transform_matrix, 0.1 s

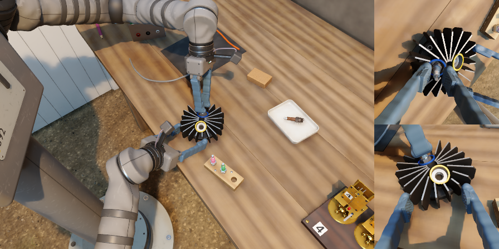R 442 84 28, 53 62 -58, 76 -65 0, 79. L 491 164 65, -9 -36 -93, -45 -82 36, 19. Camera 498 -369 768, -7 56 -83, 99 -6 -12
right matrix: 0.380 0.756 0.534 0.442 0.432 -0.655 0.620 0.084 0.818 -0.005 -0.575 0.028; gripper: 0.079
left matrix: 0.889 -0.449 -0.086 0.491 -0.448 -0.817 -0.364 0.164 0.093 0.362 -0.928 0.065; gripper: 0.019

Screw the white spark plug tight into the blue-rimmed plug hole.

right matrix: 0.379 0.755 0.535 0.443 0.432 -0.656 0.619 0.084 0.818 -0.003 -0.575 0.028; gripper: 0.070
left matrix: 0.888 -0.451 -0.084 0.491 -0.449 -0.816 -0.364 0.165 0.096 0.361 -0.928 0.065; gripper: 0.000
